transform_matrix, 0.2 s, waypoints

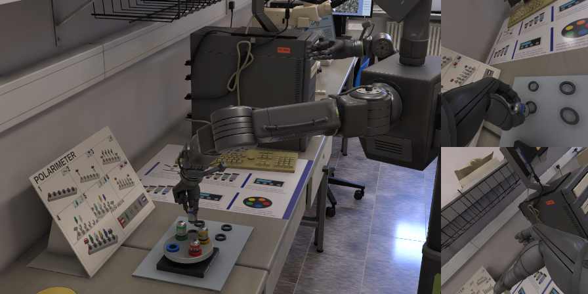R 442 -272 471, 48 86 -15, 87 -49 -6, 81, tips 13 -10 103, 18 89 104, 3 90 105, -11 90 102, -24 88 86. L 545 257 90, -18 8 -98, -88 44 19, 20, tips 13 -23 104, 20 -55 105, 6 -56 105, -8 -33 52, -17 -33 46. Base. Camera -402 1450 871, 54 -76 -36, -81 -58 0
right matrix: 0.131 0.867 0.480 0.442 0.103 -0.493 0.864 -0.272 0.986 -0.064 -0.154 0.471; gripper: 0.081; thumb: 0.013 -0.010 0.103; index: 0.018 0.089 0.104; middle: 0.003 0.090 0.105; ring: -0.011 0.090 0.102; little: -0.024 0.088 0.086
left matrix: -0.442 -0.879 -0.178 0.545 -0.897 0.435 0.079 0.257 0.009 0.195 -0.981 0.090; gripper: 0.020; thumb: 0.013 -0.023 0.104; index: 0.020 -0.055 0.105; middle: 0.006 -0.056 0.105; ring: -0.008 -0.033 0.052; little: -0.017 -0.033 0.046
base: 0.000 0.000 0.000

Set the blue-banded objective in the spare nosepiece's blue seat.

right matrix: 0.130 0.867 0.480 0.442 0.103 -0.494 0.863 -0.272 0.986 -0.063 -0.154 0.471
left matrix: 0.117 -0.976 -0.185 0.539 -0.993 -0.114 -0.029 0.279 0.007 0.187 -0.982 0.124; gripper: 0.005; thumb: 0.014 -0.036 0.100; index: 0.019 -0.047 0.103; middle: 0.005 -0.049 0.103; ring: -0.008 -0.033 0.050; little: -0.017 -0.033 0.045
base: 0.000 0.000 -0.001
